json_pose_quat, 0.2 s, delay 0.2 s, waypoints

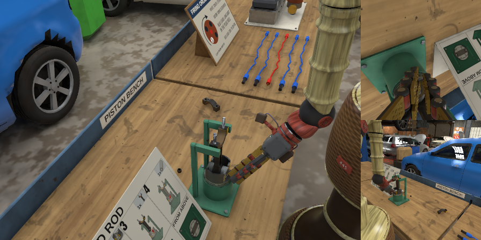R 557 -28 112, 68 -10 -72, 59 65 47, 7. Base. Camera 845 472 814, -20 -73 -65, -95 30 -5
{"arm": {"position": [0.557, -0.028, 0.112], "rotation": [0.355, 0.401, 0.837, 0.111], "gripper": 0.007}, "base": [0.000, 0.000, 0.000]}

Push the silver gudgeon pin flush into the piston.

{"arm": {"position": [0.562, -0.033, 0.112], "rotation": [0.359, 0.399, 0.836, 0.111], "gripper": 0.009}}
